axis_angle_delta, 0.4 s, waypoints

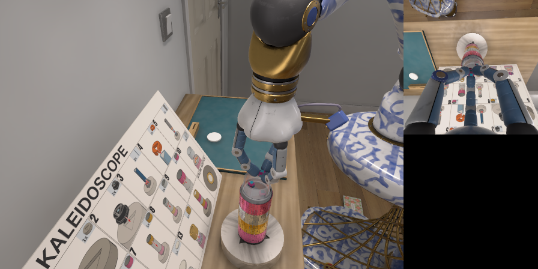R 269 499 1041, 0 1 -100, 17 99 1, 8, tips 0 -11 146, 11 6 145, -10 6 146. Base. Camera 158 806 1364, 49 -63 -61, -81 -58 -5

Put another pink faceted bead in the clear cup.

position: -0.4 -0.2 -0.4; rotation: -0.45 0.89 0.00 0.1; gripper: 0.0; thumb: 0.0 0.7 -0.4; index: -0.9 -0.5 -0.4; middle: 1.0 -0.5 -0.5
base: 0.0 0.0 0.0
